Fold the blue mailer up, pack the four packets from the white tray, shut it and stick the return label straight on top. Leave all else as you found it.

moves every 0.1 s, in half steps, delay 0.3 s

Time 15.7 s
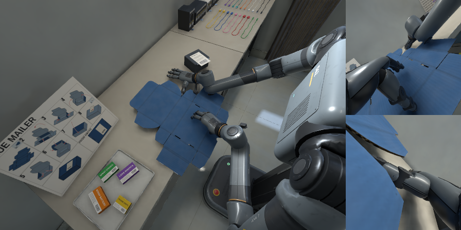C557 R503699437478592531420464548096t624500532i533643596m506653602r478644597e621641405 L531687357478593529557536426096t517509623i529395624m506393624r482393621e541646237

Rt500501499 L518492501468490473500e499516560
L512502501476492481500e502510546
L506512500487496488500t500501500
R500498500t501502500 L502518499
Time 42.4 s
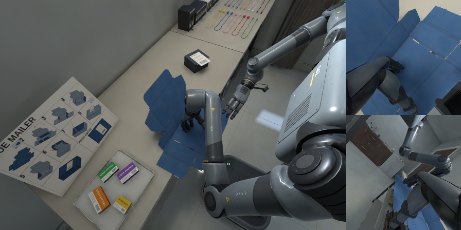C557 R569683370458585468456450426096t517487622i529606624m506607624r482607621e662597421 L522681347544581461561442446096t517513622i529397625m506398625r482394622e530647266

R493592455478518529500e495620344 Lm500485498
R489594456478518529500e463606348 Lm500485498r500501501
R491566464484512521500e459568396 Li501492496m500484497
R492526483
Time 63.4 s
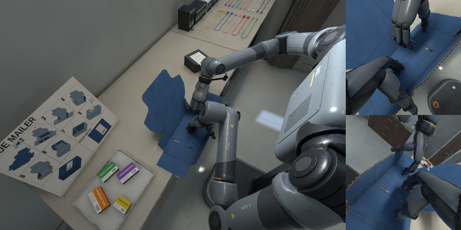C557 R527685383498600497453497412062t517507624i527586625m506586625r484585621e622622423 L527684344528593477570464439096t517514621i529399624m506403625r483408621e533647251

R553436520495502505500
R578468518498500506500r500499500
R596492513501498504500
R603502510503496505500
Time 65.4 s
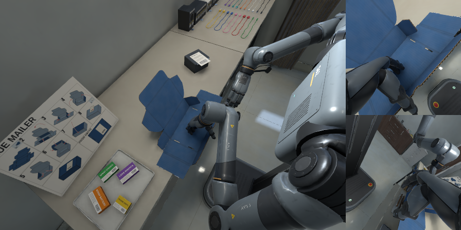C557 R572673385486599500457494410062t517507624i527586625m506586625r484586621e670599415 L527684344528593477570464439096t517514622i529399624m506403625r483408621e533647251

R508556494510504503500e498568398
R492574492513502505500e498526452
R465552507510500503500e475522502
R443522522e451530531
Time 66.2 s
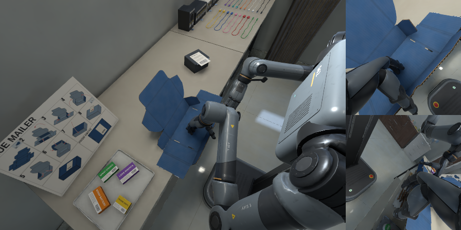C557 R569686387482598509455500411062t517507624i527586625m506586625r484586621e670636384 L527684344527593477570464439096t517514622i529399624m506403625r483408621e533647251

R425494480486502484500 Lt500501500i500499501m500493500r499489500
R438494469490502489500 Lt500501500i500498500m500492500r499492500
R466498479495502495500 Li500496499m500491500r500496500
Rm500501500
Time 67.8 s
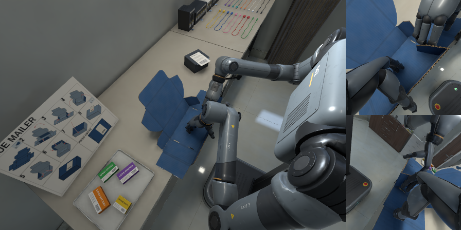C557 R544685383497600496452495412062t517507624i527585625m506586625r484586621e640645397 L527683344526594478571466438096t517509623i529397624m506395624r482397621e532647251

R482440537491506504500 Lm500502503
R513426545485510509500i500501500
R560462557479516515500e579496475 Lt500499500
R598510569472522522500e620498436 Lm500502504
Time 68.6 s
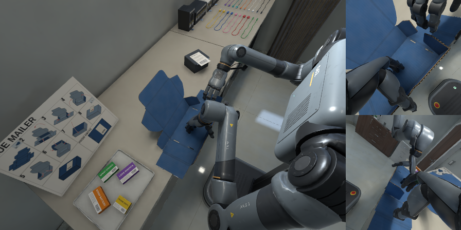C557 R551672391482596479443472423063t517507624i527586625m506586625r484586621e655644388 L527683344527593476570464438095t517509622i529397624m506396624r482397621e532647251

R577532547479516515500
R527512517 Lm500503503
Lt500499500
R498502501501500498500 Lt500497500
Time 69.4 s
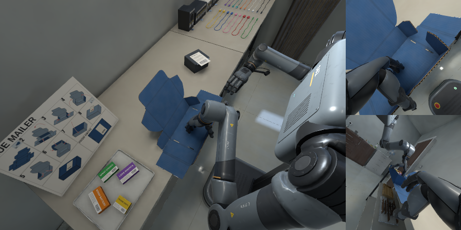C557 R576682406458583463439444444063t517507624i527586625m506586625r484586621e666642375 L527683345526594476570465438093t517506623i529397624m506397624r482397621e532647251

hold
Lt500499500
hold
hold
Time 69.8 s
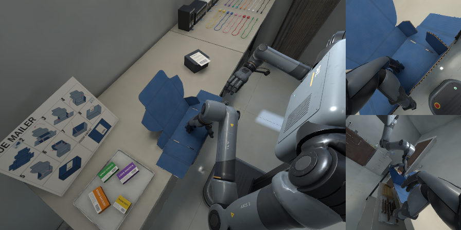C557 R577682406459583463438444444063t517507624i527586625m506586625r484586621e666642375 L527683345526594476570465438092t517506623i529397624m506396625r482397621e532647251

hold
hold
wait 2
Lm500505502
hold
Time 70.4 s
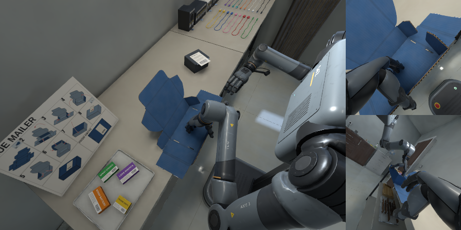C557 R577682406459583463438444444063t517507624i527586625m506586625r484586621e666642375 L527683345526594476570465438092t517506623i529397624m506397625r482397621e532647251

hold
Lm500505503
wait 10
Lm500506503
hold
R498520501495502505500
R497560505488504513500
R496588507482506520500
R495596503482506522500 L509530490489500487500
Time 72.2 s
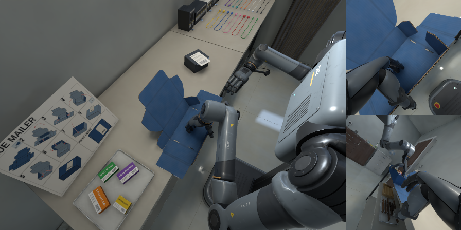C557 R577682406458583463439444445063t517507624i527586625m506586625r484586621e666642375 L527683345527593476570464438092t517505623i529397624m506397624r482397621e532647251

R488578489485504517500
R476540467494500509500
R473498462500492500500
R482458481501482498500 Lm500505503
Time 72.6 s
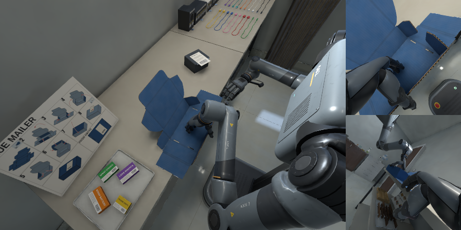C557 R576700407445570455446429455063t517507624i527586625m506586625r484586621e658647375 L526683345527593476570464438092t517505623i529397624m506397624r482397621e532647252

R481444495501466496500r499506500
R474454506502452492500r499509500 Lt501499500m500501502
R466468510503446490500r499510500e447488594 L511528490
R460480510503450490500r499509500e444478597 Li500501500m500499502
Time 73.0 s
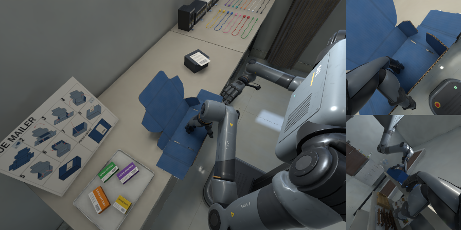C557 R572695402449568447453427451063t517507624i527586625m506586625r484580621e654648378 L526684344527593476571464439090t517505623i529397624m506401625r482397621e532647252

R453488506502462492500r499507500e445474585 Lm500498502
R450496501499478496500e450482555 Li500501501m500497502
R463498501r500499500 L510528492m500496502
R482500499499498498500r500496500 Lt499500500m500495501
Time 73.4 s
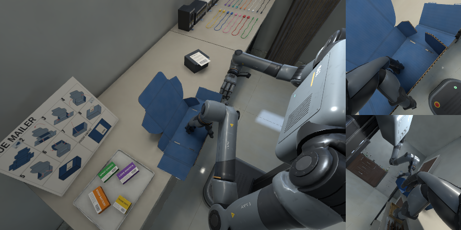C557 R567690403471570435469429437063t517507624i527586625m506586625r484589621e646645393 L527684344527593476571464439089t518505623i529397624m506401625r482397621e532647251

Lm500494501
R498500501r500497500 L512528493m500493501
Lm500493501
L510528492t499499500i500501500m500492501
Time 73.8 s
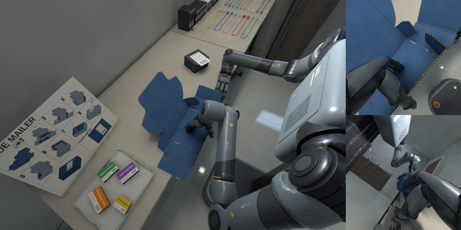C557 R561690403476569432472428436062t517507624i527586625m506586625r484588621e638643400 L527684344527593476571464439089t518505623i529398625m506401625r482397621e532647251

R498502501 Lm500491501
R497502503 Lm500490501
Lt499500500
R498502501 Lm500489500
R498502501500500500500 Li500503501m500488500
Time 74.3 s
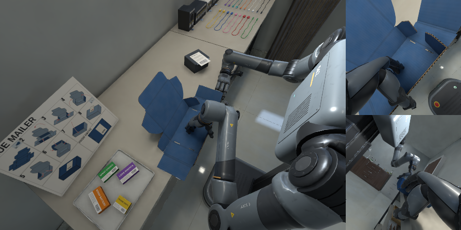C557 R561690403476569432472428436062t517507624i527586625m506586625r484586621e638643400 L527684344527593476571464439089t518504623i529397624m506401625r482397621e532647252

Li500504501
Li499505501m500487499
Li499506501m500486499
Li499505501
Li499506501m500485499
Rm500501500 Li499505501
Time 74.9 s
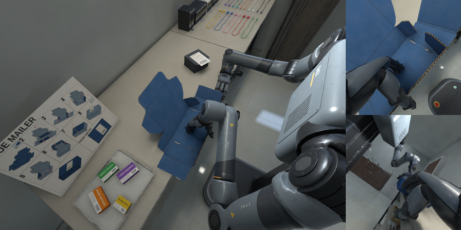C557 R561690403476569432472428436062t517507624i527586625m506586625r484586621e637643400 L527684344527593476571464440088t517505623i529399625m506400625r482397621e532647252

Li500497500m500485499
Li501493499
Lm500484499
Lt500499500i501495498
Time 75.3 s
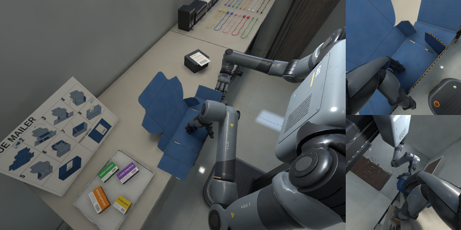C557 R561690403476569432472428436062t517507624i527586625m506586625r484586621e637643400 L527684344527593475571463440086t517505623i528405626m506399624r482397621e532647252

Li501495498
Lm500484500
Li500495499
Lm500483499
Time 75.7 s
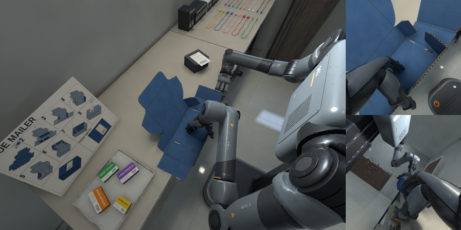C557 R561690403476569432472428436063t517507624i527586625m506586625r484586621e637643400 L527684344527593475571463440089t517505623i528400625m506398624r482397621e532647252

Lt501500501i500501501
hold
Li500503501m500482498
R496502499t500502500i500497500m500497500r500497500 Lt500499500
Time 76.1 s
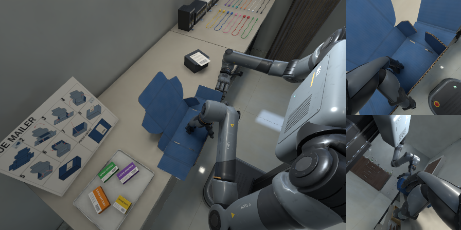C557 R561690403476569432472428436063t517507624i527586625m506586625r484586621e637643400 L527683344527593475571464440091t517504623i529394624m506399625r482397621e532647252

R481500485500498500500t500507500i499492500m500492500r501491500 Lm500482498
R466496471502498501500t500511500i499488500m500488500r501488500
R459488467504498501500t500511500i499488500m500488500r501488500 Lm500482498
R458480470507498498500t499510500i499493500m500495500r500495500 Lm500481498
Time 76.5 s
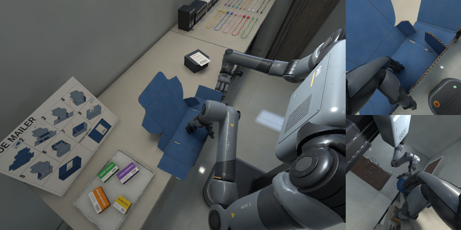C557 R561690403476569432472428436062t517507624i527586625m506586625r484586621e637643400 L527683344527593475571463440091t518506623i529398625m506399625r482397621e532647252

R459472475509498496500t498508500i499495500m500495500r500495500
R460466477512500495500t499503500i500497500
R460464477512500495500t499502499m500499500
R462464478511500497500t501511497i499492498m500497499 Lm500481497
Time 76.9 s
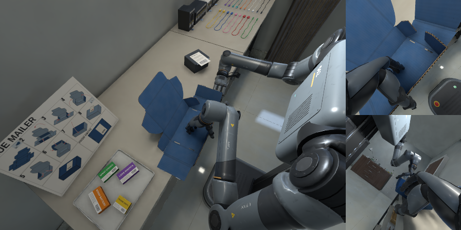C557 R554687396477571434473430434037t518519624i526573625m506572625r485573621e636645398 L527683344527593475571464440090t518505623i529399625m506398625r482397621e532647252

R459466477506508500500t500501500i500499500m500501500
R457470474501514502500 Lm500480497
R457474474497514505500m500504501
R459480477494512507500m500504501
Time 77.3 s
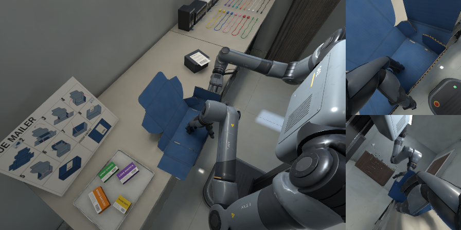C557 R545678390479578441471438427022t517528622i525566624m506567624r485570621e636645398 L527683344527593475571464440090t518505623i529399625m506398625r482397621e532647252

R472490489495508503500i500501500
Rm500503501
hold
Rm500501501
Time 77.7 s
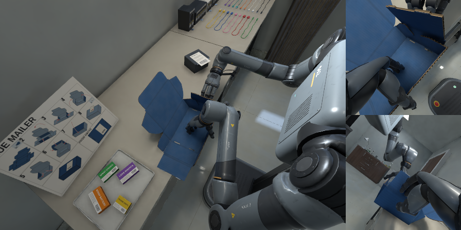C557 R538672385471576442466435432028t517525624i526569625m506569624r485570621e636647395 L527683343527593475571463440090t518505623i529399625m506398624r482397621e532647251

hold
hold
R495504503
R493506502
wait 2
Rm500500499
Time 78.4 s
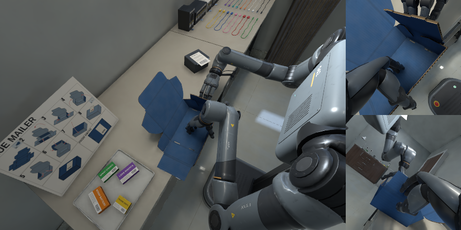C557 R537672384470576442466435433029t517524624i526569625m506570625r485570621e636647395 L527683343527593475571463440090t518505623i529399625m506398624r482397621e532647251

Rm500499500
hold
hold
Lt499499500
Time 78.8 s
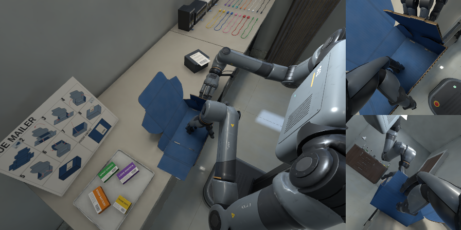C557 R536672384470576442466435432029t517524624i526569625m506570624r485570621e635647395 L527683343527593475571463440090t518505623i529399625m506398624r482397621e532647251

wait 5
Lt500499500m500480497
hold
hold
hold
hold
R488508489498500501500 L502528499t500497502i500501500m500484498r500504500
R482512475496500501500 Li500500499
R480512472496500501500i500502501 L502526501i500499499m500485499
R482510475496500501500m500501500 L499526502t500497501i500497499m500493500
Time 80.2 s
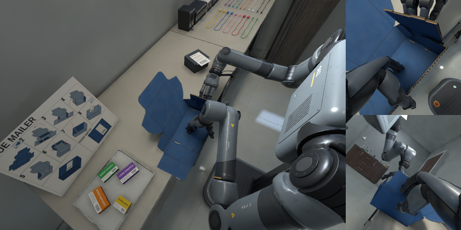C557 R536672383470575441466434433028t517524624i526569624m506569625r485570621e635647394 L527683344527593475571463440089t517505623i528400625m506398624r482398621e532647252

Lt500494501i500497499m500499500r500503500
R490508491i500506501 Lt500483503i500503501m500504501
Rm500503501 Lt500472503i500508501m500507501
Ri501508502
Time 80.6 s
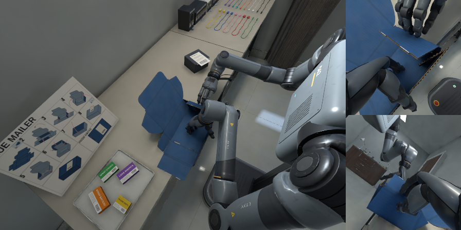C557 R534673379469573439467432435026t517524624i525565624m506568624r485570621e634648392 L527683344528593475571462440092t517509623i528403626m506399624r483401621e532647252

Lt501477503i500506501m500503501
Ri500505501m500504501 Lt501485502i500504501m500499500
Lt501491502i500501500m500497500
R494506498m500504501 Lt501493502i500499500m500497500
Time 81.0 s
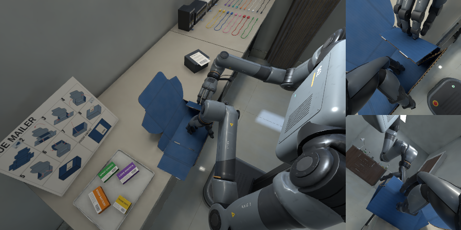C557 R533673379469573439467432435028t517524624i526570625m506568624r485570621e634649392 L528684344529593475570462439082t516503624i528403626m506405625r483403621e532647252

R496506501i500502500 Lt501495501i500497499m500497500
R498506506i500501500 Lt501494501m500497500
R499506510i500499500m500503502 Lt501490502i500498499m500498500
R501506513 Lt500489502
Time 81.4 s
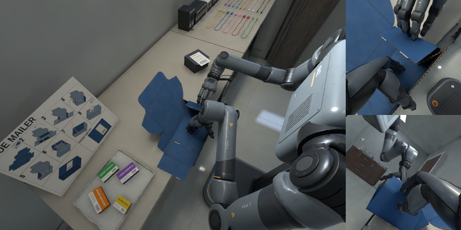C557 R533673379469573439467432435030t517524624i526573625m506570624r485570621e634649392 L527684344529592475569462439087t516507623i528404627m506403625r483403621e532647252

R501506513i500497499 Lt500491502i501496499
R501506513i500497499m500499500 Lt500493502i501495499
R499508510m500497500 Lt501495502i501494499m500496501
hold
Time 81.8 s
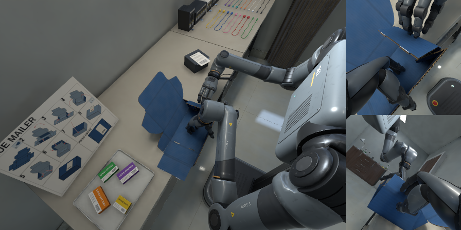C557 R534673380469573439467432435032t517524624i526572625m506573626r485570621e634648393 L527684344529592475569462439085t516507623i528406627m506404624r483403621e532647252

Rm500496500 Lt501492502i501496499m500497500
Rm500495499 Lt501486503i500499500m500499501
Rm500495499 Lt501478503i500503501m500501501
Lt501476503i500505501m500502501
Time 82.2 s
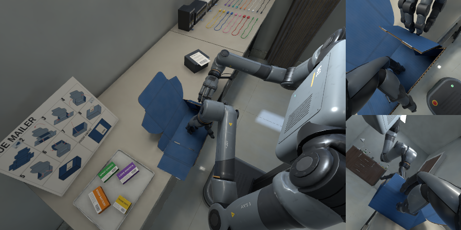C557 R535673382469573439467431435031t517524624i526570625m506573626r485570621e634648393 L527684344529592475569461439088t516509623i528405627m506403625r483403621e532647252

Rm500497500 Lt501482502i500503501m500501500
Lt501487500i500503500m500501500r500502500
Rm500499500 Lt501495500i500501500
R493506494 Lt500501499i500498499m500498500
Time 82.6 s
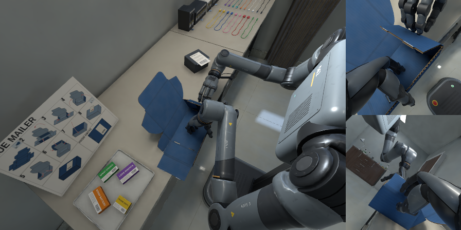C557 R535673382469573439467431435028t517524624i526570624m506568624r485570621e634648393 L527684344529592475569462439072t516494626i528407627m506405625r483403621e532647252

R490506489m500501500 Lt500504500i501496499m500497500
R486506482i500500501m500501500 Lt500505499i501494498m500496500
R485506478m500503501 L504522493i501495498m500498500r500502500
R487506480i500503502 Lt500505499i501495498m500496500r500498500
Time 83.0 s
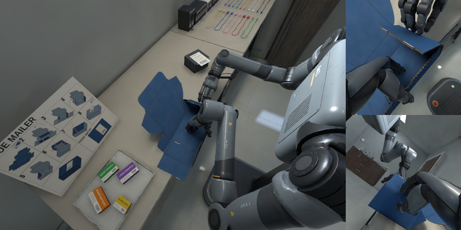C557 R535673382469573439467431435027t517524624i526569624m506567624r485570621e634648393 L527684345529592475569462439070t517494625i528408627m506406625r483405621e532647252

Ri500505502m500504502 Lt500509499i501490497m500495500r500495500
Ri500504501 Li501488496m500494500
Rm500504502 Li501486495m500493500
Li502485494m500493500
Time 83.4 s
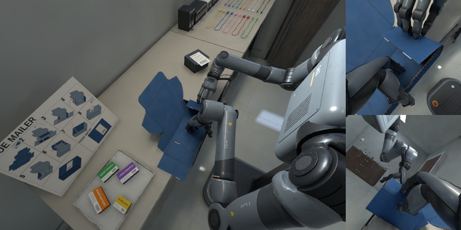C557 R533673379469573439467432435027t517524624i525568625m506567624r485570621e634649392 L527684345529592475569462439077t516501624i528408627m506406625r483404621e532647252

Ri500499499m500505502 Li502485492m500493500
R496502501500500500500m500506502 L496504501500500500500i502483491m500493500
Li502486493
Li500499500
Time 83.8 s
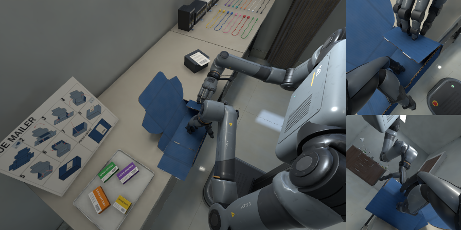C557 R533673379468573439467432435028t517524624i526571626m506567624r485570621e634649392 L527684344529592475569462439086t516506624i528405626m506402625r483401621e532647252

Li499508505
Li499510506
Li499508504
Rm500501501
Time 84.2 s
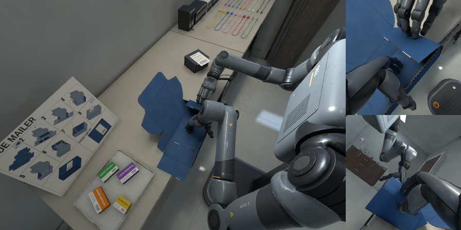C557 R533673379468573439467431435029t517524624i526570625m506571625r485570621e634649392 L527683345528593476570463439093t516506624i529392620m506400625r483401621e532647252

hold
R497506495501500498500 Lm500496500
R498510493501500496500m500500501
R497510495 Lm500497500
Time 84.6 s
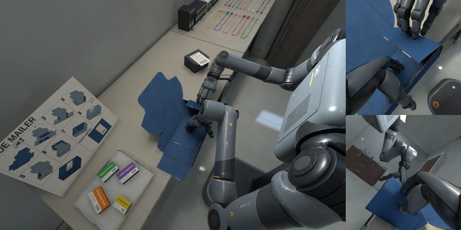C557 R533673379468573439467431435030t517524624i526570625m506571625r485570621e634649392 L527683345528593476570463439089t516506624i528401625m506400625r483401621e532647252

hold
Rm500499501
hold
L500504500t500503500i500497500m500494500r500497500
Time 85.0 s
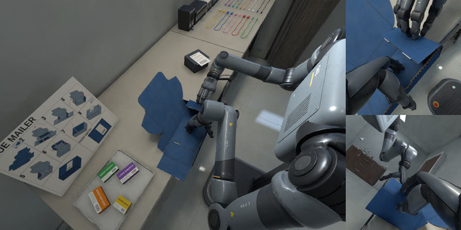C557 R533673379469573439467432435030t517524624i526570625m506571625r485570621e634649392 L527683345528593476570463439089t516506624i528401625m506400624r483401621e532647252

Rm500498501 L500498500t501507499i501493499m500488500r499492500
L500494500m500486499
L498490499m500487499
Rm500498501 L498488499m500491498
Rm500497501 Lt500501500m500501500
Rm500497500 L496492499m500506501
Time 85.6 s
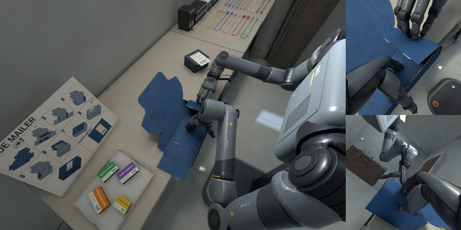C557 R533673379468573439467432435030t517524624i526570625m506571625r485570621e634649392 L527682344528593475570462439096t517512622i529394624m506391625r482393621e532647252

Rm500497500 L487472486502494501500m500507501
Rm500496499 L473452468504488501500
L444458444514482504500
L417476423523478506500
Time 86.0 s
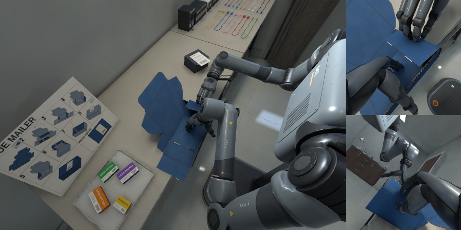C557 R532673379469573439467432435030t517524624i526570625m506571626r485570621e634649392 L526680344529593476570462439096t517513622i529394624m506390624r482393621e532647252

L409488414533478509500
Rm500495499 L411496415543476511500
L419502421550476515500
L429506432553476518500
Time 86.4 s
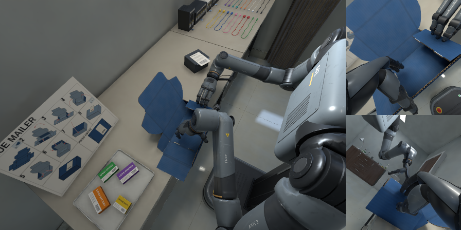C557 R532673379469573439467432435029t517524624i526570625m506571625r485570621e633649392 L512672331528596493579473446096t517513622i529394624m506393625r482393621e535643238

L435514454557480521500
Rm500495499 L437524481556482525500
L442534510554484531500
L453540531548488531500
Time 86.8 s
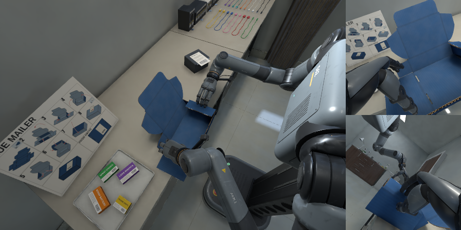C557 R532673378469573439467432435029t517524624i526570625m506570625r485570621e633649392 L495672316515593533589502455096t517513622i529394624m506393625r482393621e555635214

L481540549532492521500
L508536558516496508500
Rm500495499 L515534547
L511532530
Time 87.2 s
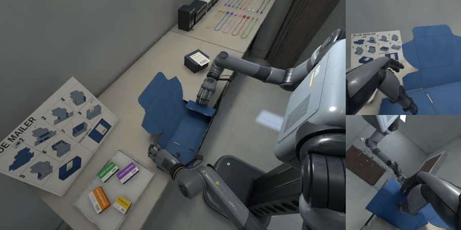C557 R532673378469573439467432435029t517524624i526570625m506570625r485570621e633649392 L483679321492574566589536471096t517513622i529394624m506393625r482393621e574643223

L507528514
Rm500494499 L505528505
L503530503t497500500
hold
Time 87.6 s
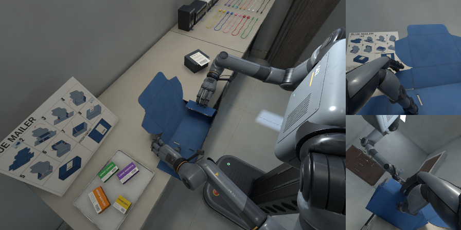C557 R532673378469573439467432435029t517524624i526570625m506571625r485570621e633649392 L485683328491572569588538472096t519513622i529394624m506393625r482393621e577647230

L504526507t494502499
Lt493503499
L504524507t494498500i500502501m500503500r500503500
L506526508500500506500t495493501i499508501m500508500r501509500
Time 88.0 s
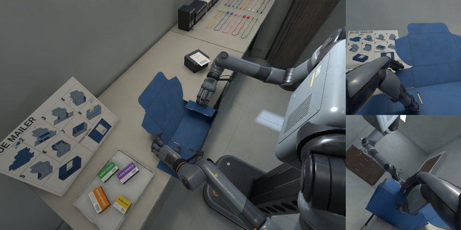C557 R532673378469573439467432435029t517524624i526570625m506569625r485570621e633649392 L485684328493573568589536472096t521511623i529394624m506393625r482393621e575646229

L507526506500504506500t496487501i499511501m500512500r501512500
L507526504500506506500i499507501m500512500r501512500
L507524504503506505500i500500501m500512500r501512500
Rm500495498 L509524504501506504500m500512500r501512500
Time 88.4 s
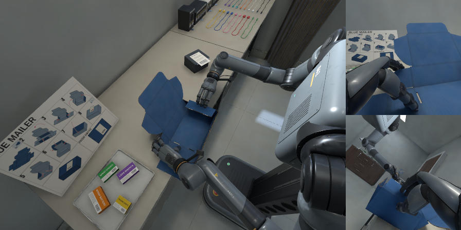C557 R532673378469573439467432435029t517524624i526570625m506570625r485570621e633649392 L486684328493573568588536470093t521508623i529398624m506398625r483399621e575646229

L507526506500506506500t494492499m500505500r500505500
L506526508500508506500t494489499m500499500r500504500
L507526506500508506500t494493501i500504502m500502500r499494500
L507524506499508504500t495479501i499513504m500507499
